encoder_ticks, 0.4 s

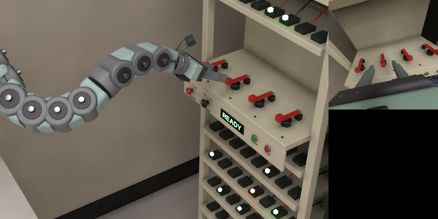R joints 1 8 28 25 50 -20 10, 801 -154 1088, 86 0 -51, 0 -100 0, 60. Torso joints 383. Camera -87 -1307 1966, 42 70 -57, 85 -53 -2
2062,2133,2363,2337,2622,1821,2160,60,383

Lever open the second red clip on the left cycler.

2044,2132,2361,2330,2610,1829,2152,36,383
